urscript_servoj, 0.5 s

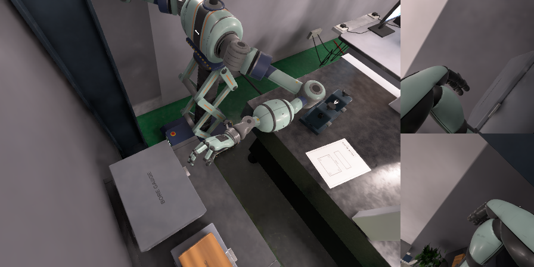R joints 87 45 -18 136 88 -70 129, 322 -66 512, -8 99 -7, 100 8 -3, 96, tips 15 -12 123, 21 106 124, 4 106 125, -13 107 122. L joints 100 125 -107 132 -2 -16 64, 414 539 145, 70 30 -65, -71 17 -68, 78, tips 15 -1 124, 24 -94 125, 6 -93 125, -10 -40 66. Torso joints 419. Camera 585 726 782, -31 -40 -86, -86 51 8
servoj([1.5119, 0.7920, -0.3165, 2.3680, 1.5313, -1.2208, 2.2578]) # right
rq_move(0) # right
set_thumb([0.015, -0.012, 0.123]) # right
set_index([0.021, 0.106, 0.124]) # right
set_middle([0.004, 0.106, 0.125]) # right
set_ring([-0.013, 0.107, 0.122]) # right
servoj([1.7375, 2.1790, -1.8709, 2.3006, -0.0367, -0.2764, 1.1100]) # left
rq_move(49) # left
set_thumb([0.015, -0.001, 0.124]) # left
set_index([0.024, -0.094, 0.125]) # left
set_middle([0.006, -0.093, 0.125]) # left
set_ring([-0.010, -0.040, 0.066]) # left
set_torso([0.419])

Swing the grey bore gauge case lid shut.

servoj([1.5613, 2.2143, -1.6394, 2.2943, 0.1104, -0.2165, 1.0925]) # left
rq_move(44) # left
set_thumb([0.015, 0.000, 0.124]) # left
set_middle([0.006, -0.094, 0.125]) # left
set_ring([-0.010, -0.040, 0.065]) # left
